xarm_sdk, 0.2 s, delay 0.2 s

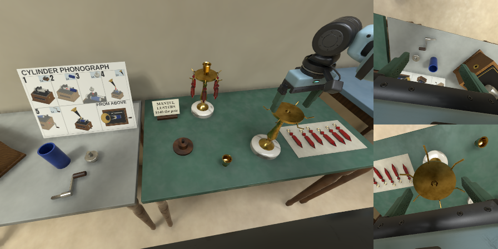R 508 -403 245, 1 -1 -100, -3 100 -1, 108. L 399 420 328, 0 0 -100, 0 100 0, 110. Base. Camera 175 -12 586, 66 -10 -75, -15 -99 0
right.set_servo_cartesian([507.7, -403.2, 244.8, -179.5, 0.5, -178.0])
right.set_gripper_position(832)
left.set_servo_cartesian([399.5, 420.4, 328.2, -180.0, 0.0, -179.9])
left.set_gripper_position(850)
base.move(0.0, 0.0, 0.0)

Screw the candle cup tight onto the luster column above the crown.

right.set_servo_cartesian([466.0, -344.5, 262.3, -179.5, 0.4, -178.0])
right.set_gripper_position(680)
left.set_servo_cartesian([399.3, 420.4, 328.3, -180.0, 0.0, -179.8])
base.move(0.0, -0.1, 0.0)
